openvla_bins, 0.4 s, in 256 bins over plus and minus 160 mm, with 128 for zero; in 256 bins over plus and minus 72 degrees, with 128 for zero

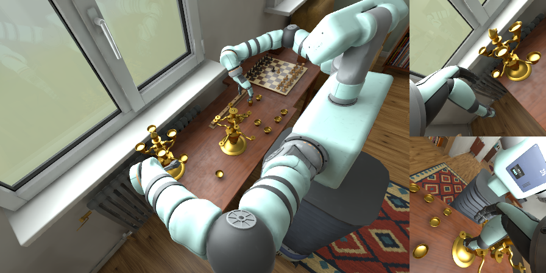R 199 -202 974, 12 61 78, 60 58 -55, 47, tips 13 10 104, 20 69 105, 5 70 105. L -181 150 666, 12 61 79, 76 46 -46, 70, tips 12 2 105, 20 -80 105, 5 -80 105. Base. Camera 909, -11 -61 -79

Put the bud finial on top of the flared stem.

162 111 211 133 155 163 150 128 128 128 128 128 128 128 128 128 128 128 128 128 128 128 223 128 128 128 128 128 128 128 128 128 128 128 128
